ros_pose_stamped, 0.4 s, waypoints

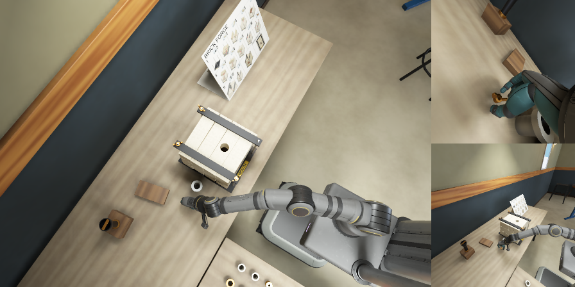R 651 282 13, 0 0 -100, 98 21 0, 20, tips 12 17 104, 12 63 105, 6 36 62. Base. Camera 522 282 1243, 14 -23 -96, -86 -51 0
pose: {position: {x: 0.6505, y: 0.2821, z: 0.0129}, orientation: {x: -0.629, y: -0.778, z: 0.001, w: 0.001}}
gripper: {position: 0.0200}
thumb: {thumb_x: 0.0124, thumb_y: 0.0169, thumb_z: 0.1043}
index: {index_x: 0.0124, index_y: 0.0627, index_z: 0.1052}
middle: {middle_x: 0.0055, middle_y: 0.0364, middle_z: 0.0622}
base: {forward: 0.0000, left: 0.0000, turn_left: 0.000}

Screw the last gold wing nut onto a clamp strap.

pose: {position: {x: 0.6508, y: 0.2820, z: 0.0123}, orientation: {x: -0.629, y: -0.778, z: 0.001, w: 0.001}}
gripper: {position: 0.0131}
thumb: {thumb_x: 0.0125, thumb_y: 0.0214, thumb_z: 0.1043}
index: {index_x: 0.0124, index_y: 0.0566, index_z: 0.1052}
base: {forward: 0.0002, left: 0.0002, turn_left: 0.000}
